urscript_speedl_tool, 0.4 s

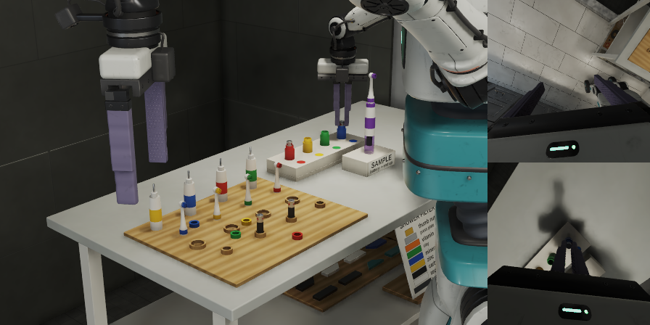R 247 682 2069, 1 100 6, 99 0 -16, 13. L -135 377 954, 0 100 0, 17 0 99, 128. Base. Camera 769, -1 36 93, 100 2 0

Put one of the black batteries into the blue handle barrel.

speedl(in_tool([0.000, 0.000, 0.000, 0.00, 0.00, 0.00]), a=5) # right
rq_move(192) # right
speedl(in_tool([0.000, 0.000, 0.000, 0.00, 0.00, 0.00]), a=5) # left
rq_move(0) # left
set_base([0.000, 0.000, 0.000])
